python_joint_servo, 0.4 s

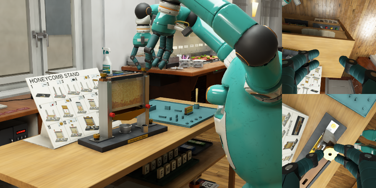R joints 137 67 -102 94 -55 92 49, 451 -193 293, 0 -1 -100, -100 0 0, 18, tips 0 -18 145, 12 17 146, -12 17 147. L joints 114 97 -57 109 -63 105 110, 376 324 364, 26 -10 -96, 44 90 3, 38, tips 0 28 146, 12 -27 146, -12 -27 147. Torso joints 469. Base. Camera 319 1374 480, 9 -98 -19, -100 -9 0
right.servo_j([2.399, 1.167, -1.786, 1.637, -0.958, 1.607, 0.863])
right.gripper.move(0.018)
right.move_thumb(0.000, -0.018, 0.145)
right.move_index(0.012, 0.017, 0.146)
right.move_middle(-0.012, 0.017, 0.147)
left.servo_j([1.988, 1.701, -1.000, 1.899, -1.092, 1.836, 1.914])
left.gripper.move(0.038)
left.move_thumb(0.000, 0.028, 0.146)
left.move_index(0.012, -0.027, 0.146)
left.move_middle(-0.012, -0.027, 0.147)
torso.move(0.469)
base.move(0.000, 0.000, 0.000)

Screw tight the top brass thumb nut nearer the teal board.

right.servo_j([2.504, 1.148, -1.941, 1.636, -0.892, 1.544, 1.734])
right.gripper.move(0.003)
right.move_thumb(0.000, -0.015, 0.144)
right.move_index(0.012, 0.015, 0.145)
right.move_middle(-0.012, 0.012, 0.146)
left.servo_j([2.010, 1.704, -1.019, 1.899, -1.089, 1.833, 1.913])
